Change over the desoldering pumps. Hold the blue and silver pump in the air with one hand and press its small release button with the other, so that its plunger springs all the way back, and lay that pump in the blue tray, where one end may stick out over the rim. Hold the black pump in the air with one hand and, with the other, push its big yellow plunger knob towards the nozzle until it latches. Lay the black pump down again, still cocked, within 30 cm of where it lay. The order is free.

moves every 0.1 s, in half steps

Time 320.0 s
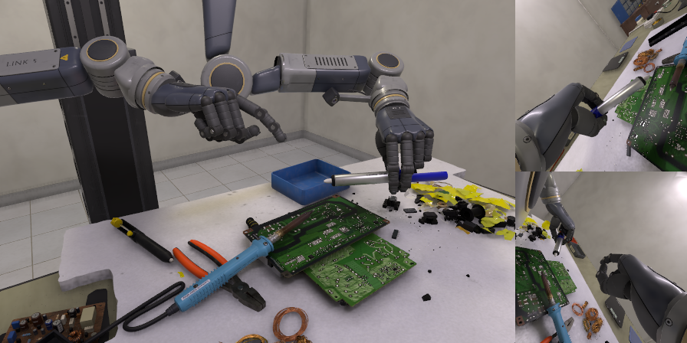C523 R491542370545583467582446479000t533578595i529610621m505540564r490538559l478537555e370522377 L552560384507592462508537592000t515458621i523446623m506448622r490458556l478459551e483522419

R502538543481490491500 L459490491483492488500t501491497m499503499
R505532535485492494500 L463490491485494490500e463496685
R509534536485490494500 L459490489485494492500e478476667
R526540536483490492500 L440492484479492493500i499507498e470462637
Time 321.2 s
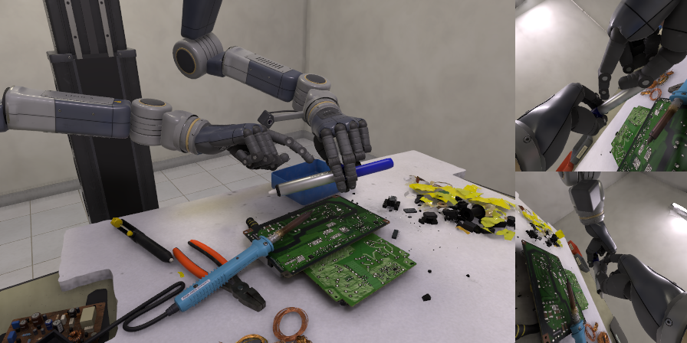C523 R504555380556572458578438498000t533578595i529610621m505540564r490538559l478537555e380524379 L530555377522577441505560580000t515459622i523445624m506449622r490457556l478458551e463514471

Lt501494499i499506498
R498498502
Lt501497499i499505498m500501500
Lt501495498i499506498
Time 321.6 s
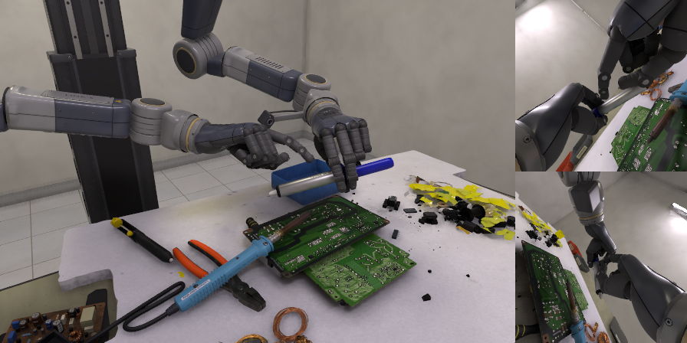C523 R504555381556572458578438498000t533578595i529610621m505540564r490538559l478537555e380524379 L530555377522577441505560580000t514460623i523446624m506449623r490457556l478458551e463514471

Lt501493498m500502499
Lt501498500i499504499m500499500
hold
R504498499500496500500 Lt501497499
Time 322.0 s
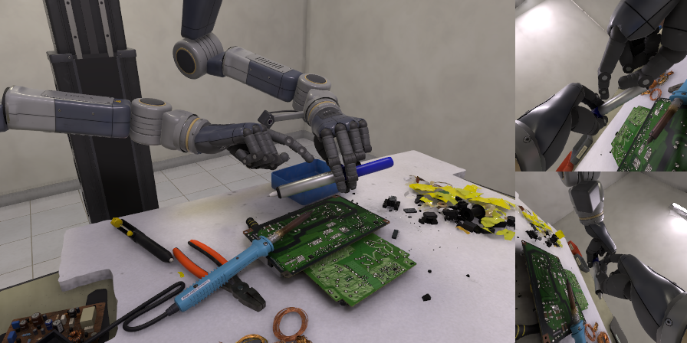C523 R504555381556572458578438498000t533578595i529610621m505540564r490538559l478537555e380524379 L530555377522577441505560580000t514461623i523445625m506448623r490457556l478458551e463514471

R515498496502488498500 Lt501497499
R527500493504484499500 Lt501496499m500501500
R539502493504482501500
R541502495504486501500
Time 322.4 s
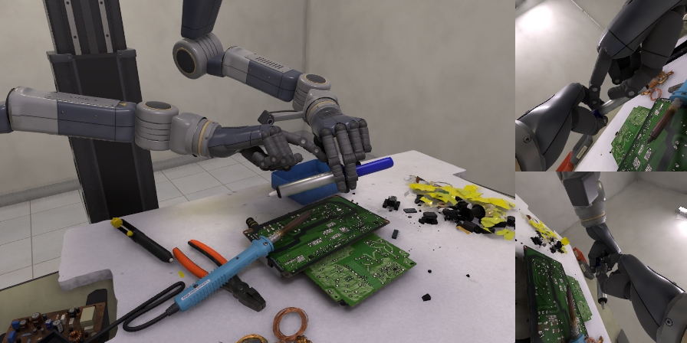C523 R511556379560572466578438506000t533578595i529610621m505540564r490538559l478537555e383524380 L530555376522577441505560580000t514461623i523445625m506449623r490457556l478458551e463514471

R534506500502492498500
R524508499
R511508491
R502508484
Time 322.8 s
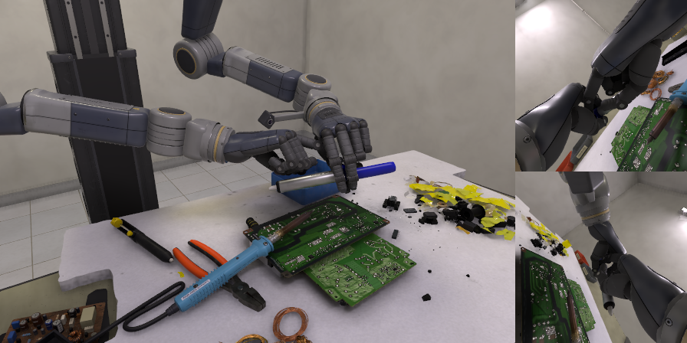C523 R516557379562572468577437508000t533578595i530611620m505540564r490538559l478537555e387525382 L531555376522577441505560580000t514461623i523446625m506448623r490457556l478458551e463514471

R499510480i499499501 Lt502493498i499506498m500502499
R499512476i498498501 Lt502491497m500504498
R499514476 Lt503489496i499507497m500505497
R497514473i498496502 Lt504487495i499508497m500506497
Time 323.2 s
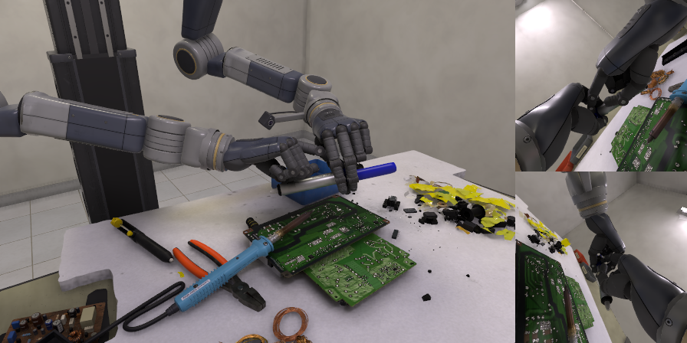C523 R516559375563572469577436508000t533578594i530615619m505541564r490538559l478537555e388525382 L531556376522577441504560580000t515460623i523446624m506449623r490457556l478458551e463514471

R499514478t499500500 Lt503486495i498509497m499506497
R498516482 Lt502486495i498510496
R498514486i497493503
Ri496492504 Li498512495m500506496
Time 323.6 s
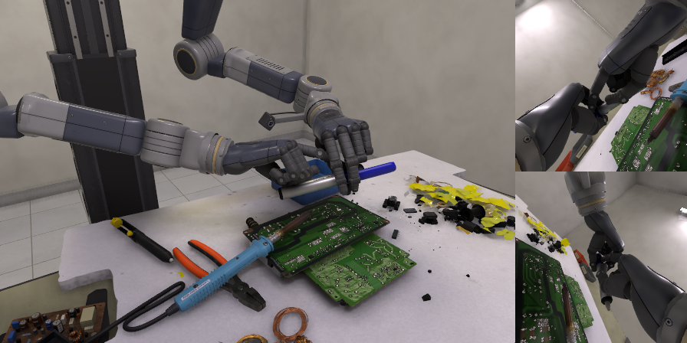C523 R516559374563571469576436509000t533579594i531616618m505541564r490538559l478537555e387525382 L531556376522578441504560580000t515459623i523445625m505450623r490457556l478458551e463515470

hold
Ri495491504
Rt499499501i495488505
Ri495487505
R499506494i495486505
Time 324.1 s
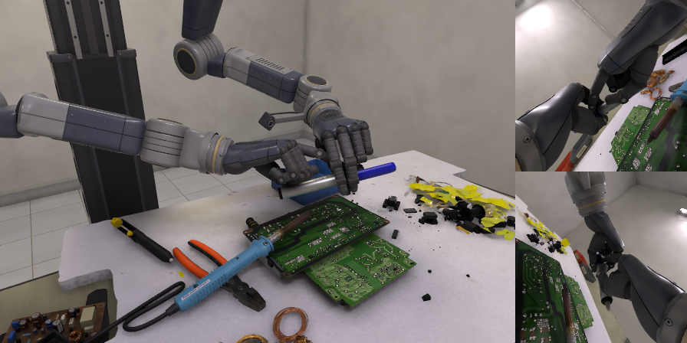C523 R516559374563571469576436509000t533578594i530615619m505541564r490538559l478537555e387525382 L531556376522578441504560580000t516459623i523446625m506450623r490457556l478458551e463515470

R497492504t499499501i495485505
R494486513i495486505 L495492505
R489484521i496488504
R491490525t501500500i498492502
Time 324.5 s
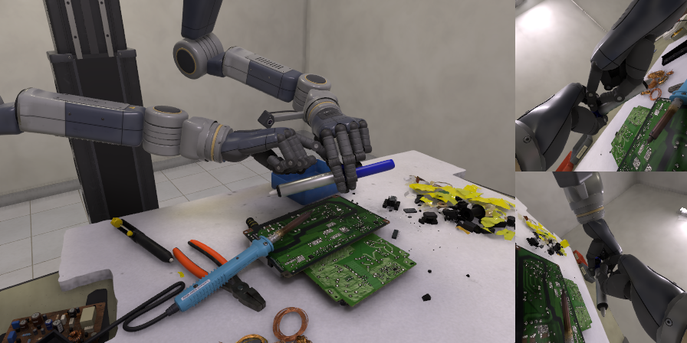C523 R515555377562572468577437508000t532577595i525601624m505541564r490538559l478537555e386524382 L530555376522577441504560580000t515459623i523446624m506450622r490457556l478458551e463514471

R495498522t501501500i500497501
R502506514i503507498
R503510508i503510497 Lt501488496i498510496m499506497
R503508506i504509497
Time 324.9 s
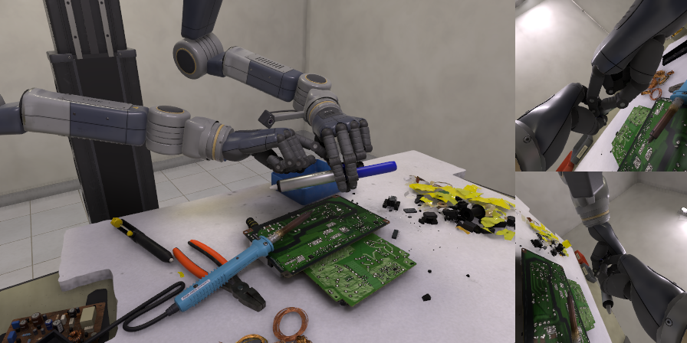C523 R515557380561572468578437507000t533578595i526604623m505541564r490538559l478537555e387524382 L531555377522577441504560580000t514459623i523447624m506450623r490457556l478458551e463514471

R501502504i503509497
Ri503506498
Ri503507497 Lt504487496i498508497m500507496
Ri503507497
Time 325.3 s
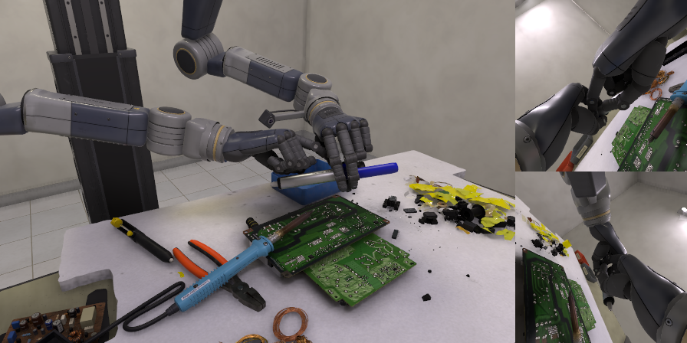C523 R516557380561572468578437507000t533578595i528605623m505541564r490538559l478537555e387525382 L531555377522577441504560580000t513459623i523447624m506450623r490457556l478458551e463514471

R500496502i503508497
R499492504i503508497
R500494502i500502499
R502498500i499498501
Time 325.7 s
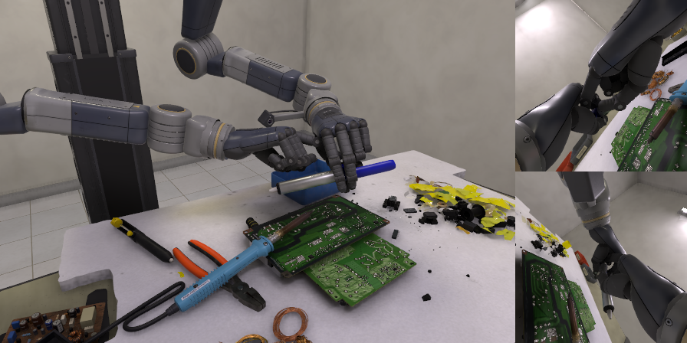C523 R516556380561572468578437507000t533578595i530613620m505541564r490538559l478537555e388525382 L530555376522577441505560580000t515459623i523447624m506450623r490457556l478458551e463514471

Ri498497502
R500500500
hold
Ri500499500
hold
R498500500
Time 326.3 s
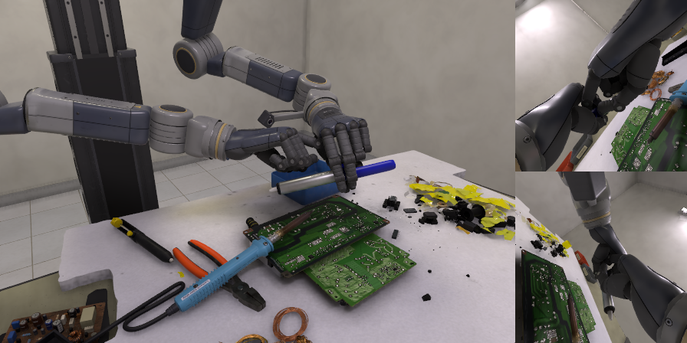C523 R516556380561572468578437507000t533578595i529610622m505541564r490538559l478537555e388525382 L530555376522577441505560580000t515459623i523447624m506450623r490457556l478458551e463514471

R500504500
R500506500 Lm499507495
R498508498
R497510494
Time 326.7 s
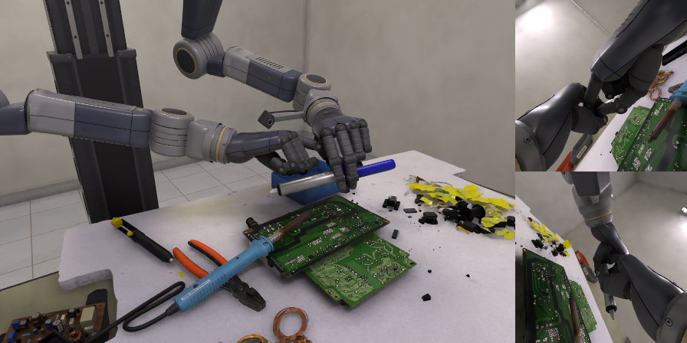C523 R517558380562572468577437507000t533578595i529611621m505541564r490538559l478537555e388525382 L530555376522577441505560580000t515459623i523447624m505450622r490457556l478458551e463514471

R498516488
R498520482
R497520475i498495502
R497520473i497494502
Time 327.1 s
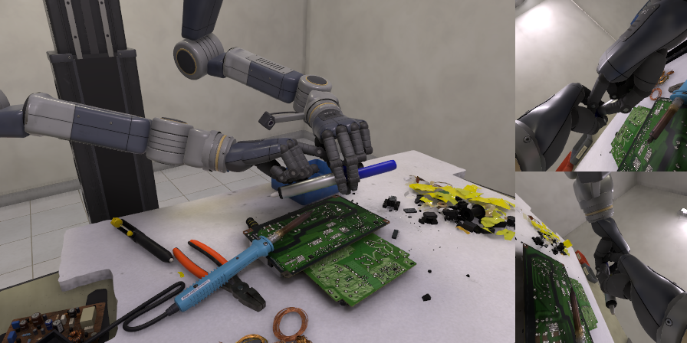C523 R517560378563571469577436509000t533578595i533617618m505541564r490538559l478537555e388525382 L531556376522577441505560580000t515459623i523446624m505450622r490457556l478458551e463515470

R497522475i496494503
R499520478i495489505
Ri494487506
Ri493485507m500499501
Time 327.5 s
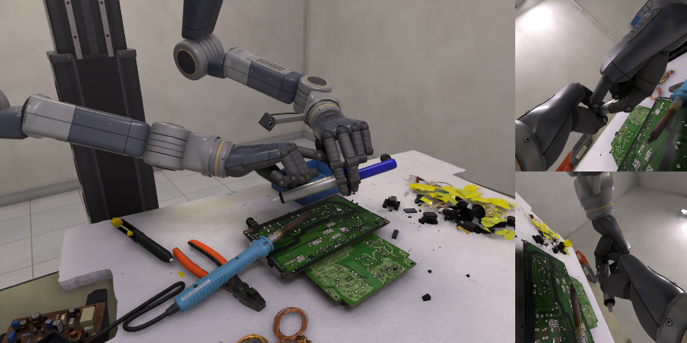C523 R517561377564571470576436510000t533578595i534619617m505541563r490538559l478537555e388525382 L531556376522577441505560580000t515459623i523446625m505450622r490457556l478458551e463515470

Ri493484507
R498514484i492484507m501499501
R497506490i492483507
R498494502i491482507
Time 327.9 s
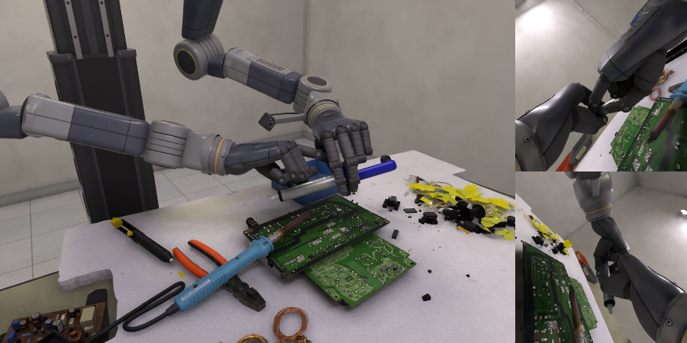C523 R517560377564571469576436510000t533578595i532615619m506540564r490538559l478537555e388525382 L530556376522577440505560580000t515459623i523446625m505450622r490457556l478458551e463515470

R497484510i491484506
R492478511i492484505
R483478506i494486504m499501500 Lt502489496i499511496
R472480496i496489502
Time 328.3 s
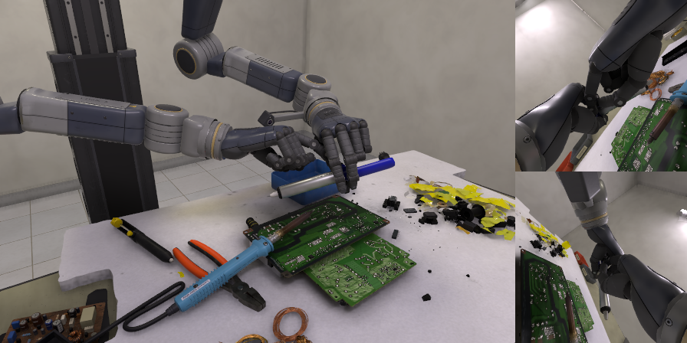C523 R514555379562572468577437508000t533578595i524599625m506540564r490538559l478537555e386524382 L530555376522577441505560580000t515459623i524446625m505450622r490457556l478458551e463514471

R448486495i500499500
R420490497i504508498
R407496500i505511497e418484467
R415498503i504510497
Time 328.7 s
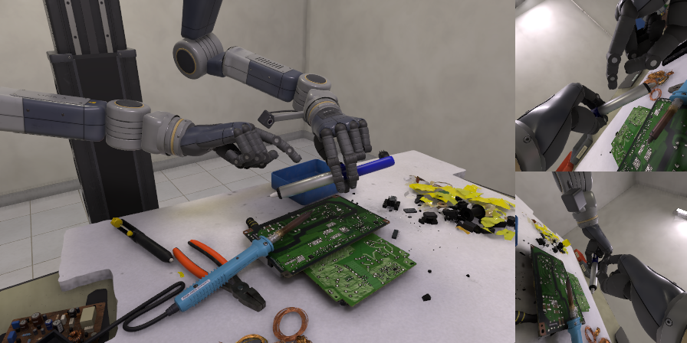C523 R498554379561572468578437507000t533578595i527606623m505540564r490538559l478537555e372522377 L530555376522577441505560580000t515459623i524447625m505450622r490457556l478458551e463514471

R441498502
hold
R496500501
hold
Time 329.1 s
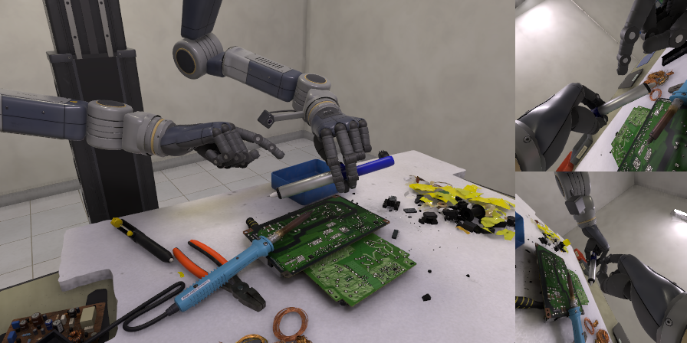C523 R493554379561572468578437507000t533578595i529610621m505540564r490538559l478537555e366520374 L530555376522577441505560580000t515459623i524447625m505450622r490457556l478458551e463514471

hold
L503500525504494501500
L507502553508488501500
L510502578512482502500
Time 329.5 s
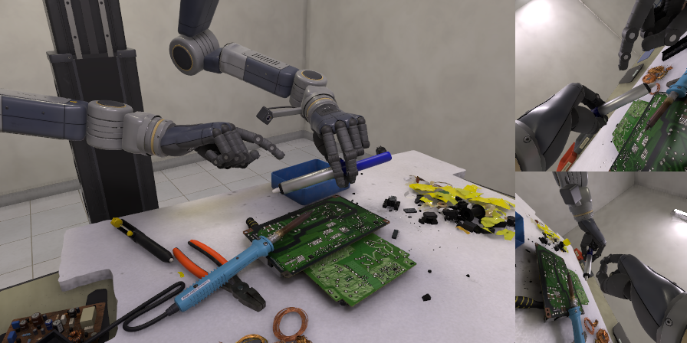C523 R493554379561572468578437507000t533578595i529610621m505540564r490538559l478537555e366520374 L532556384525580445499557582000t515459623i524447625m505450622r490457556l478458551e460512473

L512504590516480504500
L513506597518478504500e467462536
L513508599518478504500
L511508598518478504500
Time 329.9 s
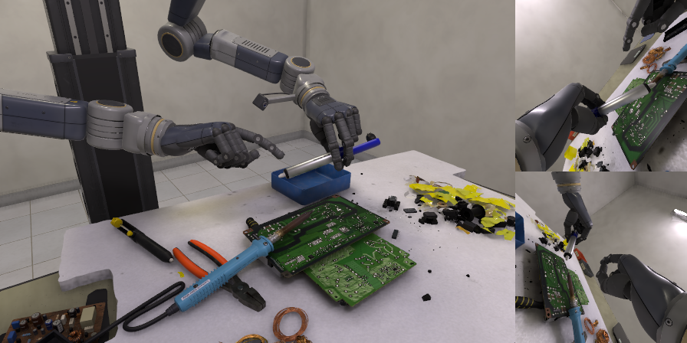C523 R493554379561572468578437507000t533578595i529610621m505540564r490538559l478537555e366520374 L535557406530587461483545588000t515459623i524447625m505450622r490457556l478458551e453504480

L511510598520476505500
L508512596520476505500e469466518
L506514596518476504500e472466516
L505516598520476503500
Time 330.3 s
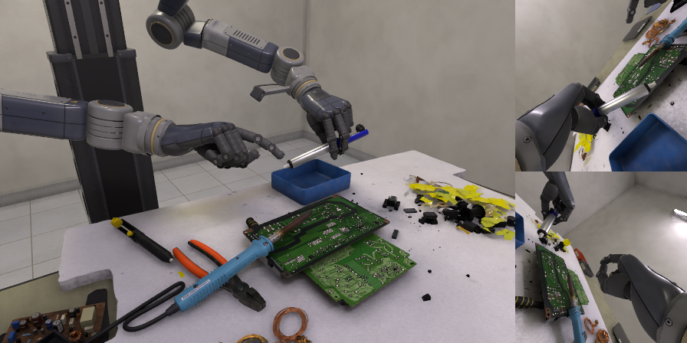C523 R493553379561572468578437507000t533578595i529610621m505540564r490538559l478537555e366520374 L537560428532592479466532588000t515459623i524447625m505450622r490457556l478458551e446497484

L502518595520476505500
L500526589518478504500
L502538577516482504500
L502554549510488501500
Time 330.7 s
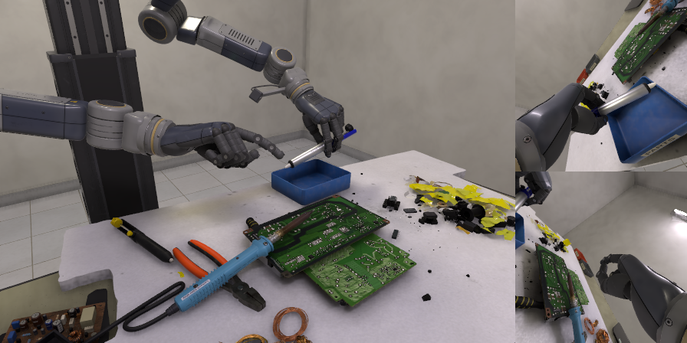C523 R493554379561572468578437507000t533578595i529610621m505540564r490538559l478537555e366520374 L537568447532595495452520585000t515459623i524447625m505450622r490457556l478458551e442494484

L501564520504494501500e509526481
R500500500 L499562504502498500500i497511495m500506497e513526481
L498550500e510524483
L498534500
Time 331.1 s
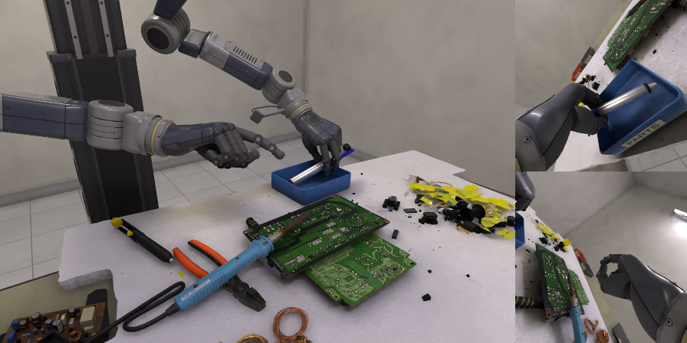C523 R493554379561572468578437507000t533578595i529610621m505540564r490538559l478537555e366520374 L537580448531595497451519585000t515459623i524448624m505450622r490457556l478458551e444500480

L498518500
L498508500
hold
hold
hold
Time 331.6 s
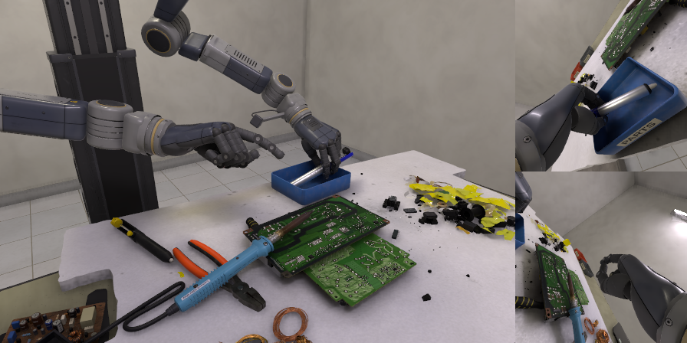C523 R493554379561572468578437507000t533578595i529610621m505540564r490538559l478537555e366520374 L537582448532595497451519585000t515459623i524448624m505451622r490457556l478458551e444501478

Lt501494498i498505498m500503498
Lt500501500i500501500m500501500
L500500500t500501500i500499500m500498500
Lt500502500i500497500m500497500
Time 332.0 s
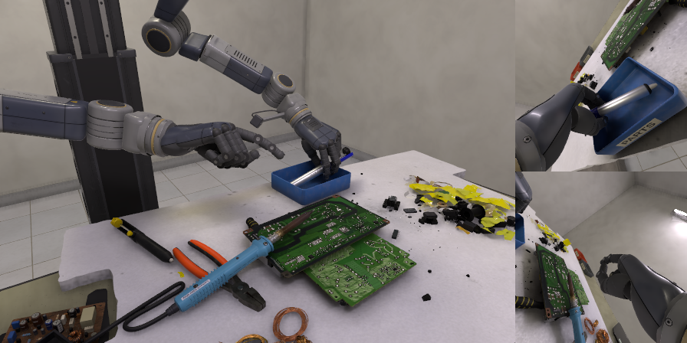C523 R493554379561572468578437507000t533578595i529610621m505540564r490538559l478537555e366520374 L537582448531595497451519585000t515461623i525446624m505450622r490457556l478458551e444501478

Lt500503500i500496500m500495500
Lt500509500i501491500m500490501r500501502l500501501
Lt500518501i500483501m500481503r501503503l500500503
Lt500518501i500482501m501480503r500501505l501502504
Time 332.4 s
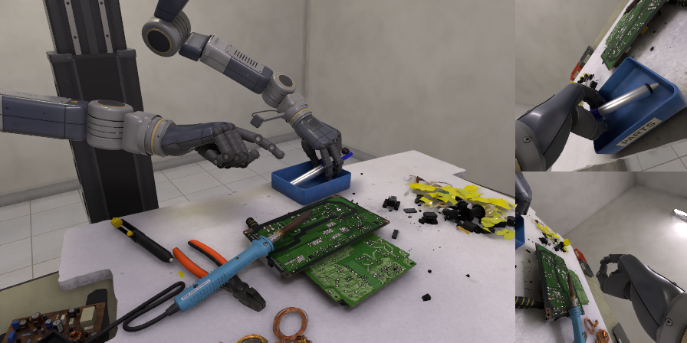C523 R493554379561572468578437507000t533578595i529610621m505540564r490538559l478537555e366520374 L537582448531595497451519585024t515473624i525433625m505435624r490459558l478459553e444501478

Li499487501m501485502r500501503l501502506
Lr500499505
Li499497500m500497500r500501505l501501504
Lt500501500
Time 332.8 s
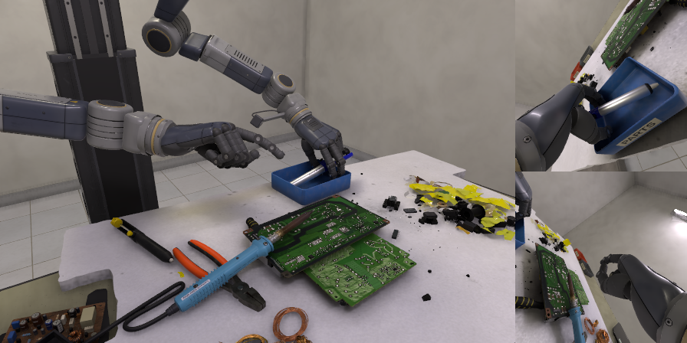C523 R493554379561572468578437507000t533578595i529610621m505540564r490538559l478537555e366520374 L537582448531595497451519585043t515482624i524424625m506424625r490459564l479461559e444501478

Lm500499500r500501503
hold
R496498497502502500500 L496492499
R489496494504504499500 L492482501
R481492489504506497500 L490460501
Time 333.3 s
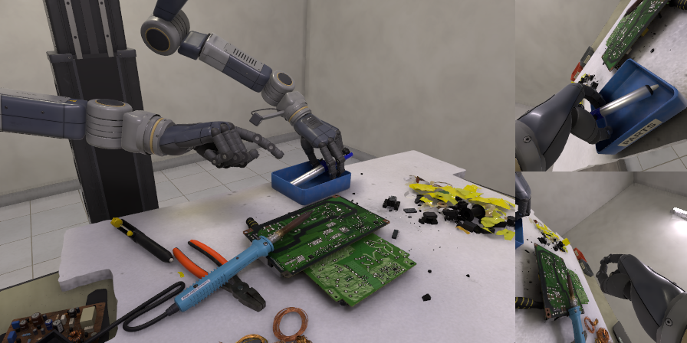C523 R492553379561573468577437505000t533578595i529610621m505540564r490538559l478537555e365520374 L537580448532595497451519585044t515483624i524423625m506423625r490460566l479461559e443500479

R478490485506506497500 L490434501
R476488483508508497500 L487418494500502500500e482450532
R474488480510508497500 L480416481498510502500e479458521
R476488483511508495500 L467434459496518503500e478476501
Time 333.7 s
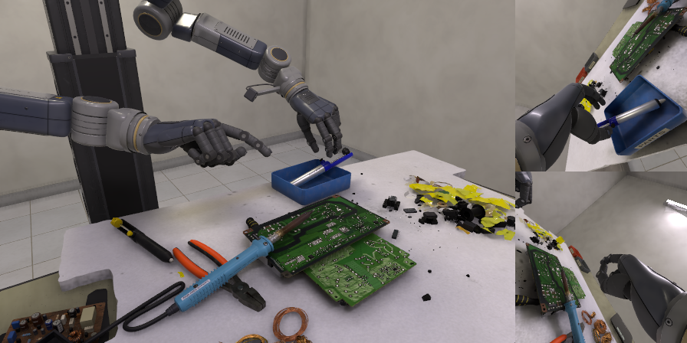C523 R487551375561573470576435497000t533578595i529610621m505540564r490538559l478537555e360518373 L534564446531595495454519586044t515483624i524423625m506423625r490460566l479461559e438491484

R476490481509508495500 L452464439493526505500e480496485
R476488483509508495500 L441486428493532507500e486506482
R476488483510510497500 L440494423491534507500
R476488483510510497500 L440498423491536507500
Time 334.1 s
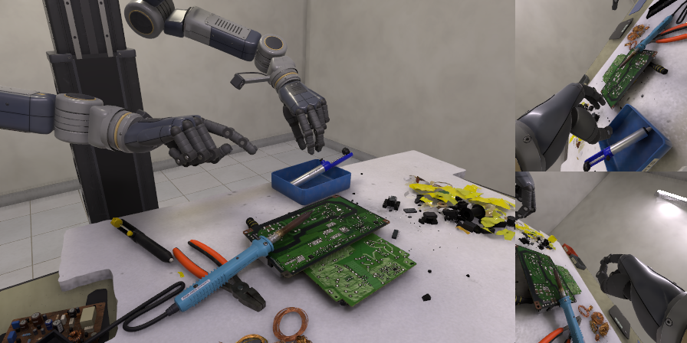C523 R482548371562573471573433487000t533578595i529610621m505540564r490538559l478537555e355516371 L522559431525596484473522594044t515483624i524423625m506423625r490460566l479461559e435490481

R476488483508508497500 L437498427493536507500
R476488483508508497500 L435498429495534507500
R476488483509508495500 L433498429495534507500
R476490483509508495500 L429498430497536506500
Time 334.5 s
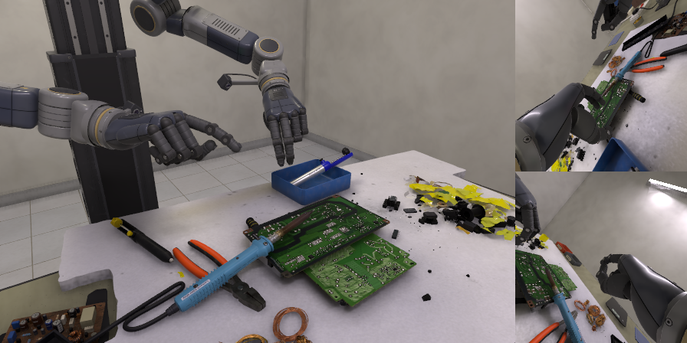C523 R476546368562574472570433478000t533578595i529610621m505540564r490538559l478537555e351513371 L507559415514596475497526597044t515483624i524423625m506423625r490460566l479461559e439490485

R476490483508508497500 L424498435501536506500
R476488483510508497500 L417500441505534505500
R476488483511508495500 L414500446508534503500
R476488483509508495500 L412500450508534503500
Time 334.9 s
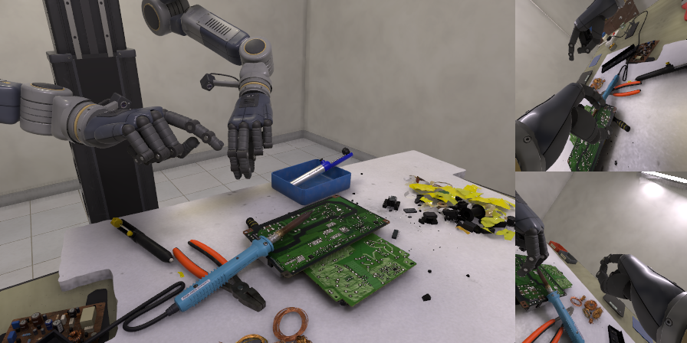C523 R471543364562574474567433469000t533578595i529610621m505540564r490538559l478537555e346509370 L489559401505597476522522595044t515483624i524423625m506423625r490460566l479461559e444491488

R476488483508508497500e481482491 L409500456512534504500
R476488483508508497500 L406502461514532502500e532520500
R476488483509508495500 L406502465516532500500e529526494
R476488483509510495500 L405504467516532498500e521536481
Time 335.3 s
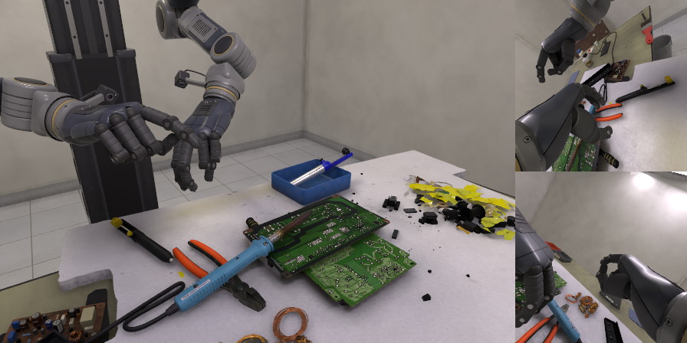C523 R466541360563574475563433460000t533578595i529610621m505540564r490538559l478537555e341505369 L468559393499599486544513589044t515483624i524423625m506423625r490460566l479461559e450496488

R476490485510508497500 L405504469516530498500e516542468
R476488485510508497500 L409510472516530498500e519546462
R476488483508508497500 L415520473516528500500
R480490485508508497500 L436532477512520500500
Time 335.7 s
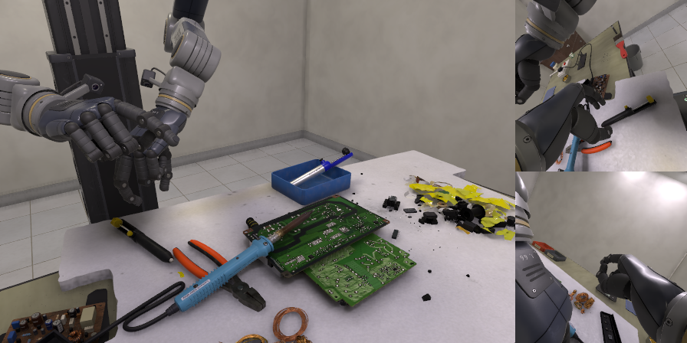C523 R460538356563574477558435452000t533578595i529610621m505540564r490538559l478537555e337501369 L448562386498600499563502578044t515483624i524423625m506423625r490460566l479461559e454506480

R483492488506506497500 L469542490506510501500
R489494492504504499500 L492536499
L500518502
L500504502498500500500
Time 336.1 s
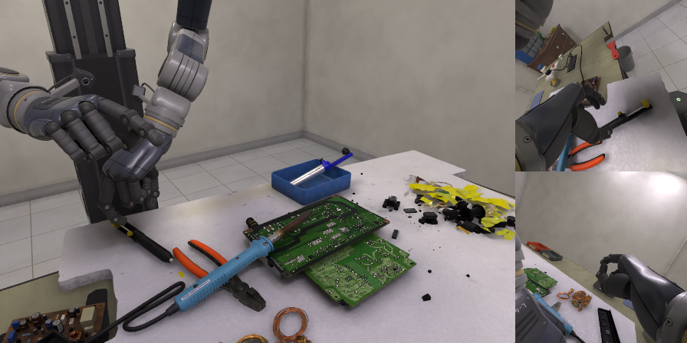C523 R458537354564574478556436447000t533578595i529610621m505540564r490538559l478537555e335499370 L444569385498600502567500575044t515483624i524423625m506423625r490460566l479461559e457509477

hold
hold
hold
L502500500
R502500502 L504500501
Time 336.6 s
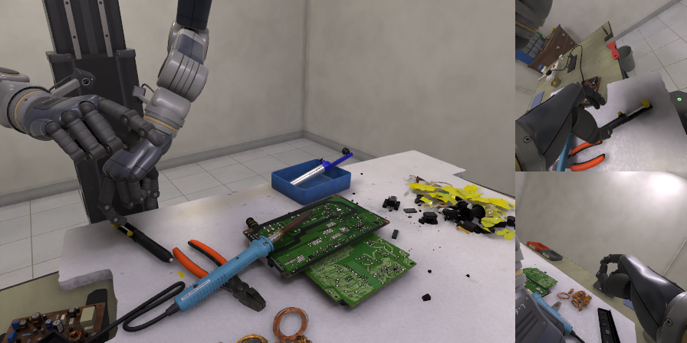C523 R458537354563574478556436448000t533578595i529610621m505540564r490538559l478537555e335499370 L444569385499600501567500575044t515483624i524423625m506423625r490460566l479461559e457508477

hold
hold
hold
L502516502t501499500
L504534503t501493499i500503500m500503499r500500499
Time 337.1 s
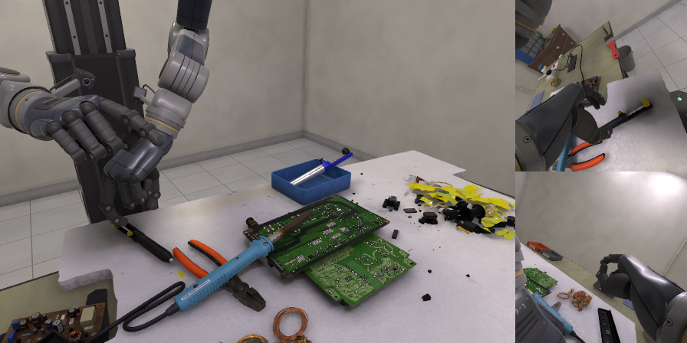C523 R458537354563574477556436448000t533578595i529610621m505540564r490538559l478537555e335499370 L445570385499600502567500575044t515483624i524423625m506423625r490460566l479461559e457509477

L506548503502500502500t500497500m500503500r500499500
R502500500 L506554503t500495500r500500499
L504548501t501489498i499506499m500506499r500500498l500499498
L502538502t500499500i500501500m500501500r500501500l500499500e499506492
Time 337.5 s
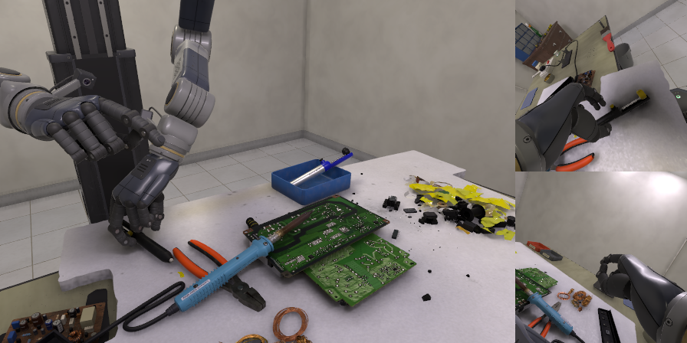C523 R458537354563574478556436448000t533578595i529610621m505540564r490538559l478537555e335499370 L446581385498600502567500575034t515476624i523427625m506427625r490460565l479461559e459511475

L500526502t500492498i500505499m500505499r500500499l500500499e497502494
L500516502t499507501i501499501m500498501r500500502l500500501
R500500502 L500508502
Lr500500501l500500501
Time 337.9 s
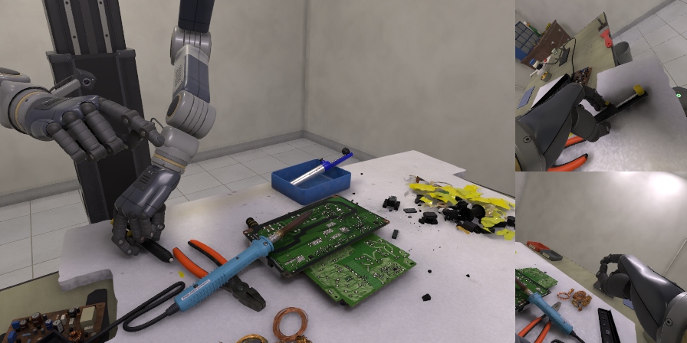C523 R458537354563574477556436448000t533578595i529610621m505540564r490538559l478537555e335499370 L445585386498600502567500575033t515476624i524428625m506428625r490460566l479461559e458511474

Li500499500
hold
Lt500496500i500505500m500504500
Lt500495500m500505500
Li500506500m500505500
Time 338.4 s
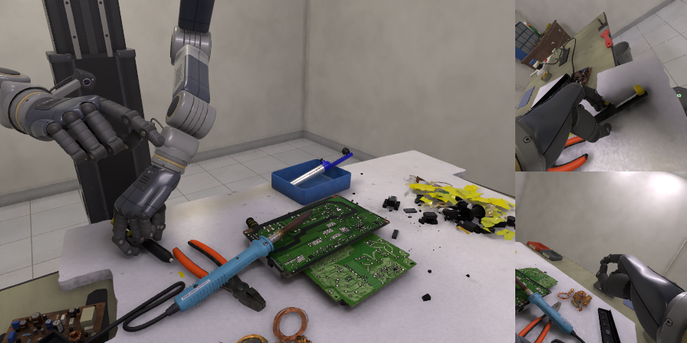C523 R458537354563574478556436448000t533578595i529610621m505540564r490538559l478537555e335499370 L445585386498600502567500575030t515476624i524431626m506431625r490460566l478461559e458511474

Lt500496500i500506500m500505500
Lt500497500i500506500m500505500
Lt500497500i500506500m500505500
Lt500497500i500506500m500505500
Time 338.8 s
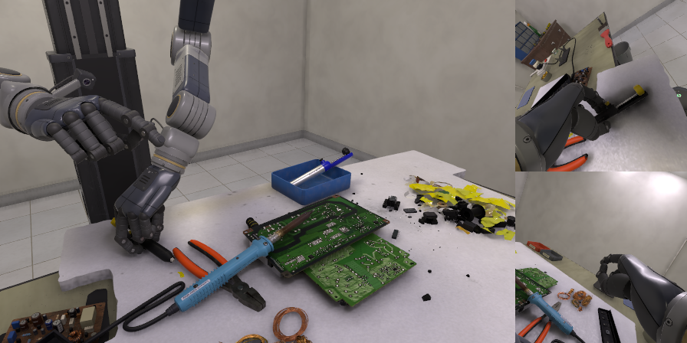C523 R458537354563574478556436448000t533578595i529610621m505540564r490538559l478537555e335499370 L445585386498600502567500575020t515472624i524438626m506437625r490460566l478461559e458511474

Lt500496500i500507499m500505500
Lt500501500i499501499m500505500
Lt500496499i499504499m500501499
Lt501487497i498507498m500504498r500499498l500500499
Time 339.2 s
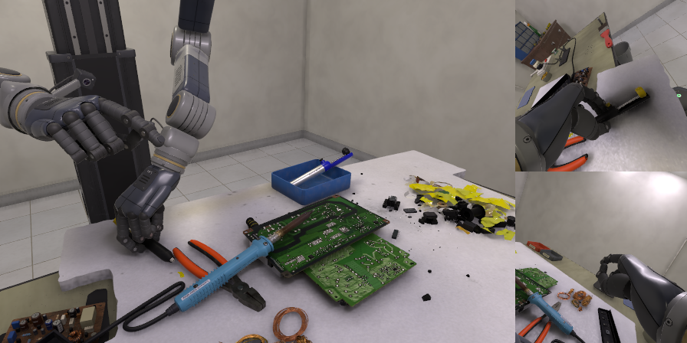C523 R458537354563574478556436448000t533578595i529610621m505540564r490538559l478537555e335499370 L445585385498600502567500575018t515473624i524440625m506440626r490460566l478461559e458511474

Lt502479494i498510497m499507496r500500497l501500497
R500500502500502498500 L502496500t503477493i498511496m499509496r500500497
R491500505506506497500 L500472500i498512496m499510496r500500497
R483500510513512496500 L502444498r500500497l501500498
